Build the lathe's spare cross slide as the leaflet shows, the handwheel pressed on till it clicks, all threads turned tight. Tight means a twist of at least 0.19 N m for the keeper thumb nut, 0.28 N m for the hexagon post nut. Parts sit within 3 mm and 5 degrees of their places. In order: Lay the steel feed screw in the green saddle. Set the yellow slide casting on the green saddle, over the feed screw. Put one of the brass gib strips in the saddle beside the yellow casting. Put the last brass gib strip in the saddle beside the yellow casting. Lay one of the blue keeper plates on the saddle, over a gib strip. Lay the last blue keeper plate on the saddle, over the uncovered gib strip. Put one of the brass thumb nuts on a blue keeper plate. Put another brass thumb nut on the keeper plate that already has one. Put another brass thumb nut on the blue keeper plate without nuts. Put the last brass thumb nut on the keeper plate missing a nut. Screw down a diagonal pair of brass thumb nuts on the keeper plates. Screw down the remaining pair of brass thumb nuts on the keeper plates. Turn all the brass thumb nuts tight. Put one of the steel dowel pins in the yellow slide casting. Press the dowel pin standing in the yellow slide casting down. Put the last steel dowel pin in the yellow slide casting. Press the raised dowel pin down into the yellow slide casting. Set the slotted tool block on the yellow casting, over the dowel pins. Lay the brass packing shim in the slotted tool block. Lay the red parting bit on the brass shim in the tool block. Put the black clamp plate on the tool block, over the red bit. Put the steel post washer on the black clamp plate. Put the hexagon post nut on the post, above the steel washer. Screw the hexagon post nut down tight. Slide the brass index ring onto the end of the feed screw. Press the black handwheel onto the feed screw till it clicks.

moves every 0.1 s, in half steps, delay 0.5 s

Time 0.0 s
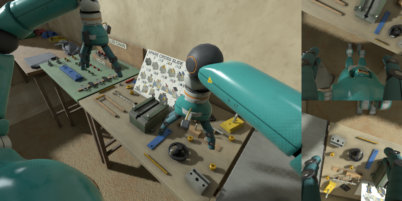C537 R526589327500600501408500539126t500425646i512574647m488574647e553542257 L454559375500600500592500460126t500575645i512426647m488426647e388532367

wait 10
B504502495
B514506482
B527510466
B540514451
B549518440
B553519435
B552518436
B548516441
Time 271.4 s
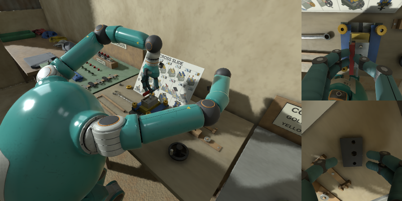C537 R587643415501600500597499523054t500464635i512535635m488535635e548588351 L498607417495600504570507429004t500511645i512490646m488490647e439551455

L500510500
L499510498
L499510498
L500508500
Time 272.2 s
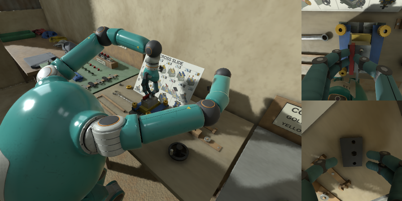C537 R587643415501600500597499523054t500464635i512535635m488535635e548588351 L498612417495600504570506429004t500511645i512490646m488490647e440554456

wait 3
Lt500484492i500513493m500514494
Lt500494498i500505498m500506498
Lt500501500i500499500m500499500
Lt500502500i500498500m500498500
Lt500503500i500497500m500497500
Lt500504500i500497500m500497500
Lt500504500m500497500
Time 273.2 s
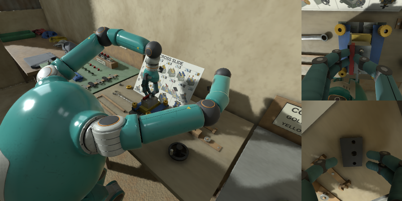C537 R587643415501600500597499523054t500464635i512535635m488535635e548588351 L498613417495600504570506429004t500511645i512490646m488490647e440554456

Lt500504500
Lt500504500
hold
hold
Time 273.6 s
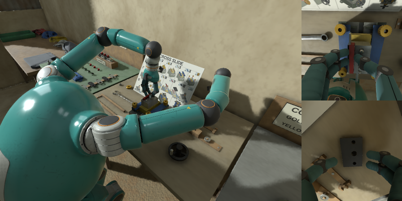C537 R587643415501600500597499523054t500464635i512535635m488535635e548588351 L498613417495600504570506429008t500513645i512487646m488488647e440554456

hold
R500520500 L500482500
R503538500 L500464500t500501501
R502540499 L502460499
R500532500 L500464500t500499500
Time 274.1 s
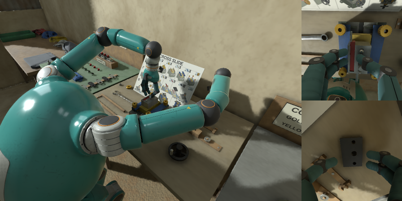C537 R587643415501600500597499523054t500464635i512535635m488535635e548588351 L498613417495600504570506429016t500518645i512484647m488485647e440554456

R500520500 L499478498t500498500m500498499
hold
Lt500499500i500499500m500499499
hold
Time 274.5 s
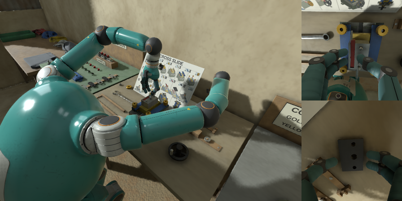C537 R587647415501600500597499523054t500464635i512535635m488535635e548590351 L498609417495600504570506429017t500519645i512484647m488485647e439552456

L501502502
hold
Rt500499500
L502502503
Rt500499501m500500501
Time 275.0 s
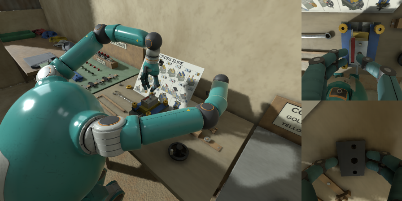C537 R587651415501600500597499523054t500464634i512535635m488535635e548592351 L498604416495600504570506429016t500517645i512484647m488483646e439550454

hold
Ri500501501
hold
Rt500505496i500495496m500495496
R500508500i500495495
R500510500m500496496
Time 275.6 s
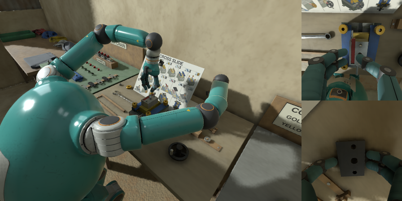C537 R587651415501600500597499523055t500464634i512535635m488535635e548592351 L498604417495600504570506429016t500517645i512484647m488484646e439551455

R500506500t500500501i500501500m500501500
R500506500t500504501i500497500m500496500
Rt500511499i500491499m500491499
Rt500517496i500486496m500486496
hold
Rt500516493i500486494m500486494
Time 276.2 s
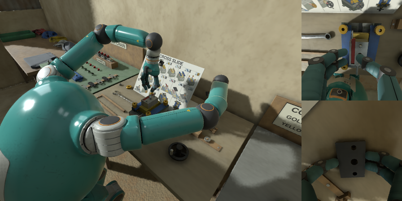C537 R587652415501600500597499523048t500467631i512532632m488532632e548592351 L498604417495600504570506429016t500517645i512484647m488484646e439551455

Rt500516492i500485494m500485494
Rt500516492i500486494
R498486497m500486495 L492498513500494500500
R490456490500504500500 L477494536500486500500
R470432475500510500500 L461502558500476500500
R443432455500518500500 L450522574500470500500
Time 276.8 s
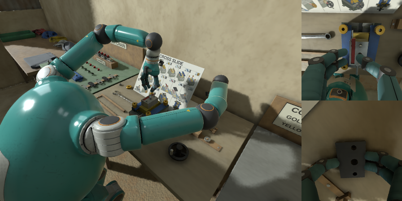C537 R587652415501600500597499523044t500469631i512530631m488530631e548592351 L498604417495600504570506429016t500517645i512484647m488484646e439551455

R425440441500526500500 L445536581500466500500e432510564
R413444437500530500500 L443542588500464500500e426512561
R403444444498532501500 L441544589500462500500e423518558
R396442452498534501500 L438546592500462500500e421520552
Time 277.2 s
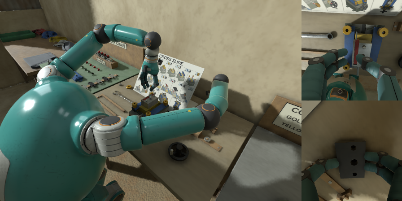C537 R586649414501600500598499522044t500469630i512529631m488530631e548590349 L496604420494600504573506432016t500517645i512484647m488484646e436550458

R393442464501536502500 L439544593500462500500
R391444475500538503500 L441544592500462500500
R389442489500538503500 L441544592501462502500
R390444505498536501500e495468521 L440544591501464502500
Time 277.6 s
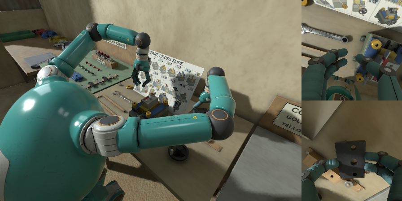C537 R571636402502600500600498504044t500469630i512529631m488530631e550582331 L484610438494600502588506453016t500517645i512484647m488484646e421552471

R388444519498536501500 L439544593501462502500
R390444533498536501500 L441544592500462500500e429520514
R394448545501536502500 L441544592502462499500
R395464556501534502500 L440544591503464500500
